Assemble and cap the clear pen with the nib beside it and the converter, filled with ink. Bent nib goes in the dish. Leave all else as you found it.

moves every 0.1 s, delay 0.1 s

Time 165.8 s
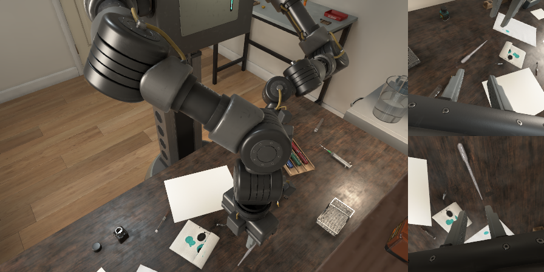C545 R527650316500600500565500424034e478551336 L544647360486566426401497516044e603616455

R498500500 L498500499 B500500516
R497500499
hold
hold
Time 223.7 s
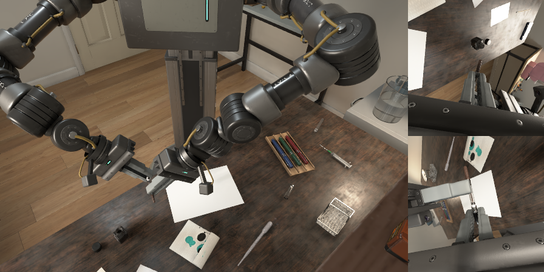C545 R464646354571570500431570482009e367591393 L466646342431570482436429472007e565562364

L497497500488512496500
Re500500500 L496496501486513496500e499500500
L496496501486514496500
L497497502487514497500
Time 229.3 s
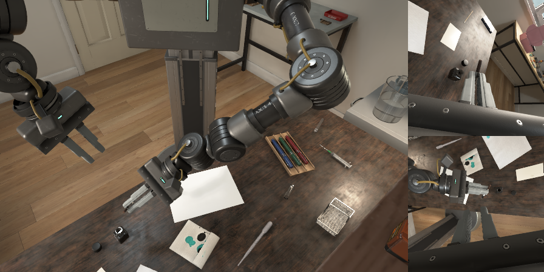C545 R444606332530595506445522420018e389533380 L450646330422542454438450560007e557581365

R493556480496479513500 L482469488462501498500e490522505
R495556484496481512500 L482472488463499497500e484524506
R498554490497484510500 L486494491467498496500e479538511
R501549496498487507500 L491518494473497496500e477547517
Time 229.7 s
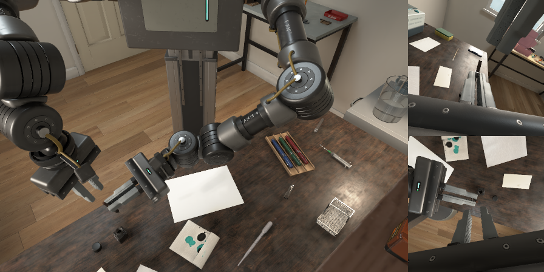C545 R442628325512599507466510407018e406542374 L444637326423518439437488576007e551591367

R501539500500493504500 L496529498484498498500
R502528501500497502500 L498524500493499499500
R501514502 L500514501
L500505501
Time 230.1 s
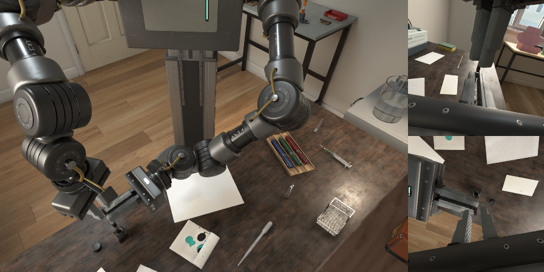C545 R443640325508599507472509404018e410549372 L442647325424510435435500576007e546603372

R500501501
hold
hold
R500503500 L500503500
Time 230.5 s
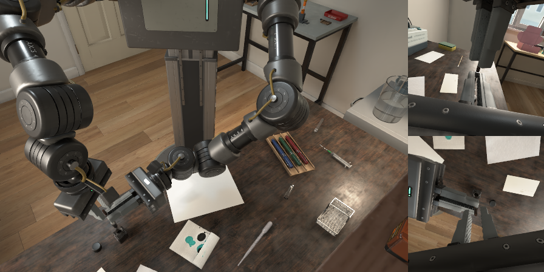C545 R443640325508599507472509404018e410549372 L442647325424511435435500576007e546603373

R500506501 L500507501e501509504
R500509501 L500509501e501513506
R500509501 L501510501e502513507
R501509500 L501509500
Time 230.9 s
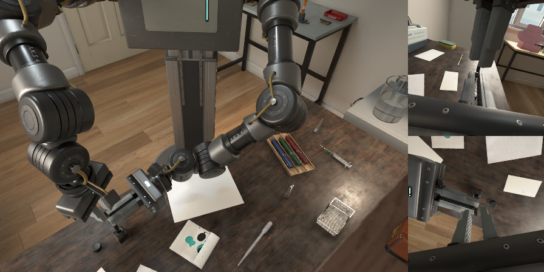C545 R443643325508599507472509405018e410551372 L442650325424511435435500576007e546607374

R500510500500500499500 L501510501
R500511500501500498500 L500509500501500499500
R499511500502500497500 L499510500503500497500
R498510499504500496500 L498509499504500495500
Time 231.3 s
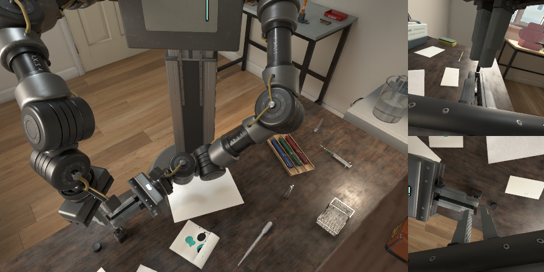C545 R443648325510599508472511405018e410554372 L443654325425513436435500576007e546609376

R497510498505500495500 L498508499505500494500
R498509498505500494500 L499507499505500494500
R498507498505500494500 L499505499505500495500
R499505499503500496500 L499503499504500496500
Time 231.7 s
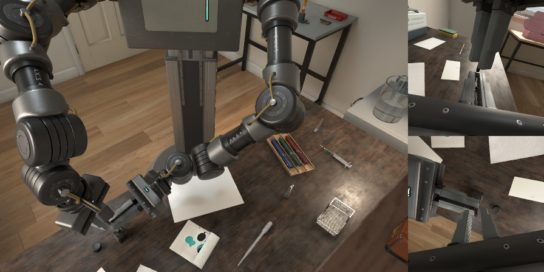C545 R442651324518597515473520406018e413560371 L442657325426523437435500576007e546606374

R499503499502500498500 L500502500
R500501500
hold
hold
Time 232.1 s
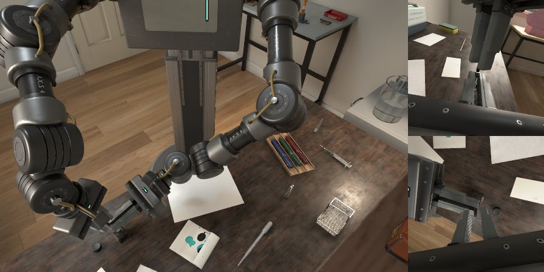C545 R441652324520597517474522406018e414561371 L442658325427526437435500576007e546605373

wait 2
L500500500
R500500500
L500501500
hold
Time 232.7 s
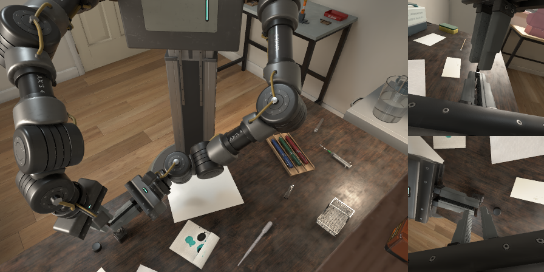C545 R441652324519597517474522406018e414561371 L442658325427526437435500576007e546605374

L500501501
L500501501
hold
L500501500
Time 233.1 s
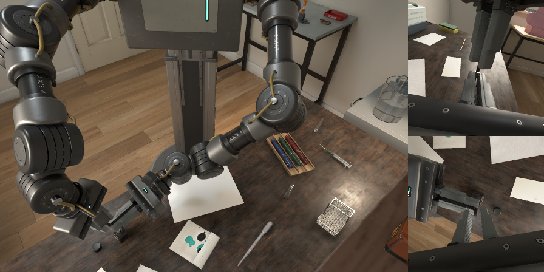C545 R441652324519597517474522406018e414561371 L442658325427526437435500576007e546605374

L500501501
L500501501
hold
L500500500
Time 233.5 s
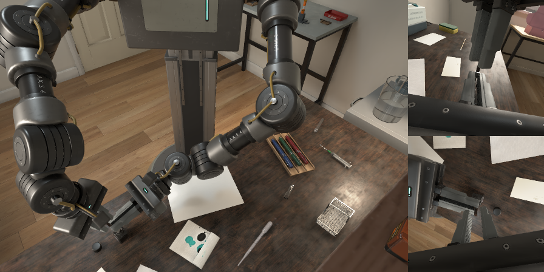C545 R441652324519597517474522406018e414561371 L442659325427525437435500576007e546606374

hold
hold
hold
hold
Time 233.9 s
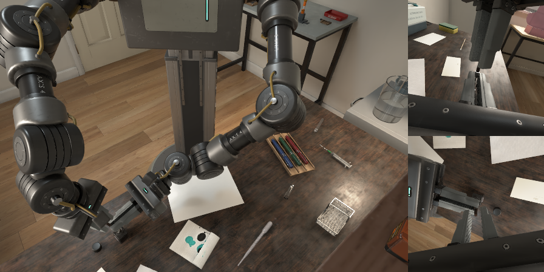C545 R441652324519597517474522406018e414561371 L442659325427525437435500576007e546605374

hold
R500502500
R501504501
R501505501
R501504501
R500503500500500501500
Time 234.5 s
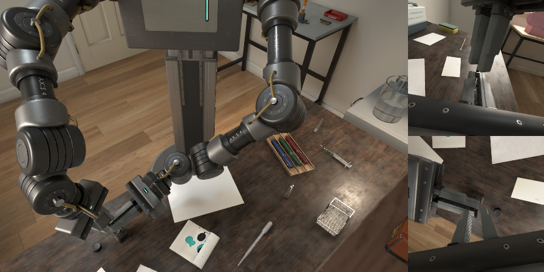C545 R442654324519597517474522406018e414562371 L442659325427525437435500576007e546605374

hold
hold
R500499500500500500497
hold
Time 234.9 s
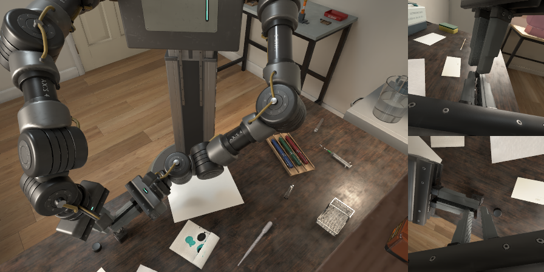C545 R442654324519597517473522406017e415563371 L442659325427525437435500576007e546605374

hold
R501500501500500500497
hold
R500500500500500500497
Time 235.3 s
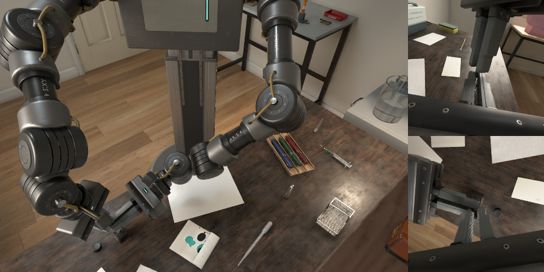C545 R442654325519597517473522406012e415563371 L442659325427526437435500576007e546605374

hold
R500500500500500500497
hold
hold
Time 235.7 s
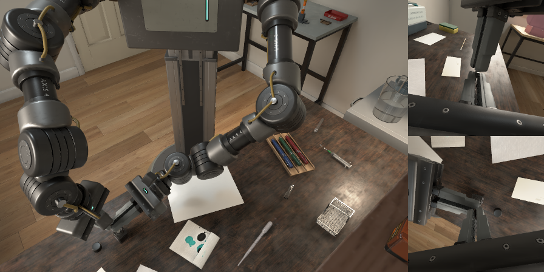C545 R442654324519597517473522406004e415563371 L442659325427526437435500576007e546605374

R500500500500504500500
R500500500504522504500
R500500500508542508500
R500500500511554510500
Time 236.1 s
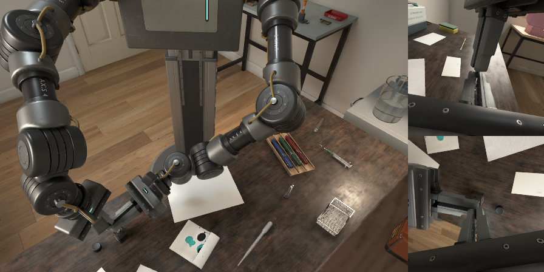C545 R442654324519597517447525419004e416564371 L442659325427526437435500576007e546605374

R500500500511557510500
R500500500511556510500e503503500
R500500500511556510500e499499501
R500500500511556510500e499499500
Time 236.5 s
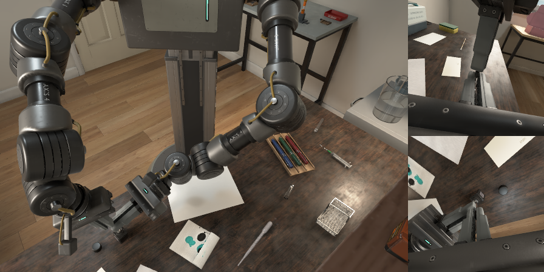C545 R442654324519597518403522487004e418567372 L442659325427526437435499576007e546605374

R500500500511556510500e500501500
R500500500511557511500e501500500
R500500500511557511500e500499500
R500500500511557511500e500499500
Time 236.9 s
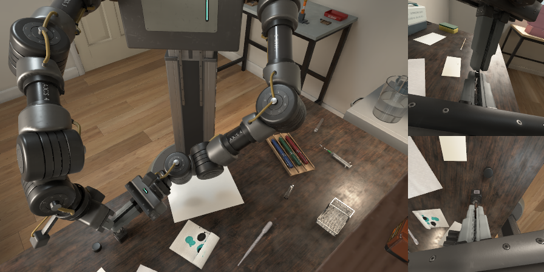C545 R442654324519597518422504563004e418567372 L442659325427525437435499576007e546605374

R500500500511556510500e500500500
R500500500511557510500e501502500
R500500500511557511500e502501500
R500500500511557511500e501500499
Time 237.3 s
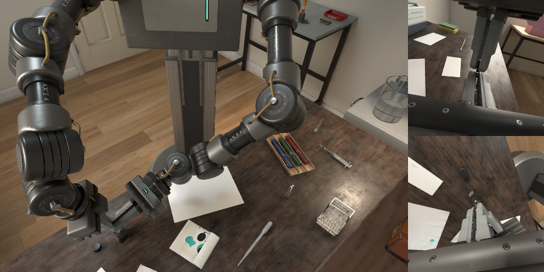C545 R442654324519597517490484598004e418567372 L442659325427526437435499576007e546605374

R500500500511557511500e500499500
R500500500511557510500e500501499
R500500500511557510500e500501499
R500500500511557510500e499500500
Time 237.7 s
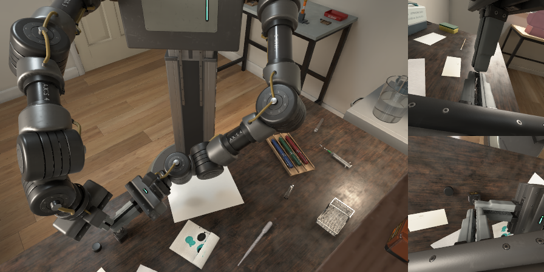C545 R442654324519597517565474571004e418567372 L442659325427526437435499576007e546605374

R500500500511557511500e500499500
R500500500511556511500e502500501
R500500500511556510500e501501500
R501500500511557510500e502502500
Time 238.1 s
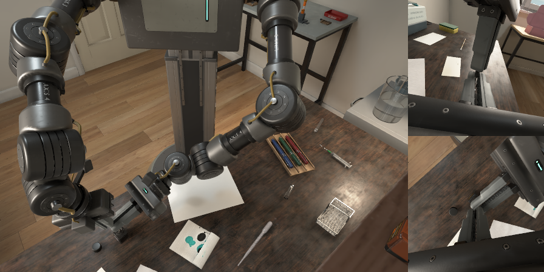C545 R442654325519597518598481499004e418567372 L442659325427526437435499576007e546605374

R500500500510554510500
R500500500506535506500
hold
hold
